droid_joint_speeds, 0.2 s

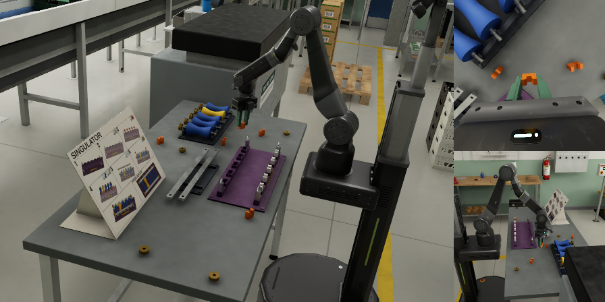R joints 10 36 97 0 47 27, 487 -142 89, 0 0 -100, -60 -80 0, 29. Torso joints 484. Base. Camera 82 1790 916, 21 -87 -44, -96 -28 9

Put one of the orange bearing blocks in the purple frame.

[-0.32, -0.42, 0.10, 0.00, 0.31, -0.24, 1.00, 0.000, 0.000, 0.000, 0.00]
